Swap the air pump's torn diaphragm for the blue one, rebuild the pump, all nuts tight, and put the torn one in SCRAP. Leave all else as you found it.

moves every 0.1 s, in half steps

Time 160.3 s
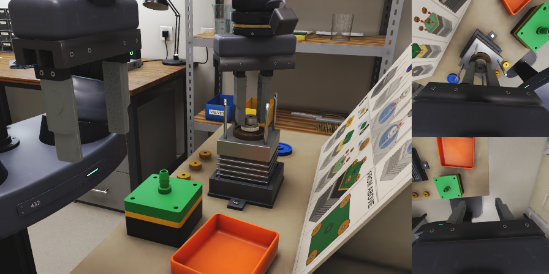C522 R475535330500600500464500407065e400457342 L518547382500600500404500471022e466462434

L497498503500380500500
L497498503500382500500e474502469
L497498503501384502500
L497498503501382502500
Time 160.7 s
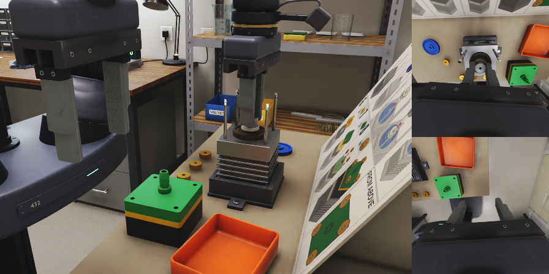C522 R475535330500600500464500407065e399457342 L518547382500600500463500407022e460462428

L497498503500382500500
L497498503500382500500e472508465
L497498503500380500500
L497498503500382500500
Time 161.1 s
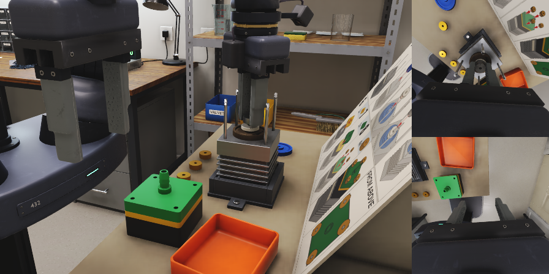C522 R475535330500600500464500407065e399457342 L518547382500600500551500414022e455464421

L497498503500384500500
L496498501500384500500e475518460
L496498501500384500500
L498498501500390500510
